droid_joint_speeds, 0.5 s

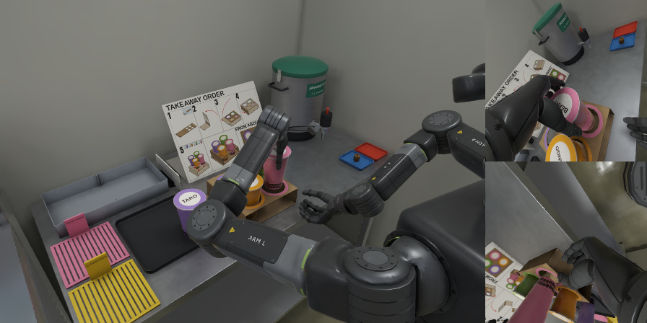R joints 91 21 -117 118 20 -70 -85, 489 -2 73, 92 39 -8, -3 -13 -99, 26, tips 15 27 124, 21 68 125, 4 67 126, -12 68 121, -27 70 109. L joints 75 28 -56 94 56 -72 25, 584 53 200, 12 -10 -99, -84 52 -15, 92, tips 16 8 124, 21 -109 123, 4 -89 127, -17 -84 124, -30 -104 102. Torso joints 262. Base. Camera -142 514 748, 75 -35 -56, -42 -91 0

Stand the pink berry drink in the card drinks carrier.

[0.00, 0.00, 0.00, 0.00, 0.00, 0.00, 0.00, 0.73, 0.000, 0.000, 0.000, 0.000, 0.000, 0.000, 0.000, 0.000, 0.000, 0.000, 0.000, 0.000, 0.000, 0.000, 0.000, -0.21, 0.00, -0.08, -0.04, -0.17, 0.19, -0.03, 0.20, 0.000, 0.000, 0.000, 0.000, 0.000, 0.000, 0.000, 0.000, 0.000, 0.000, 0.000, 0.000, 0.000, 0.000, 0.000, 0.000, 0.000, 0.000, 0.000]
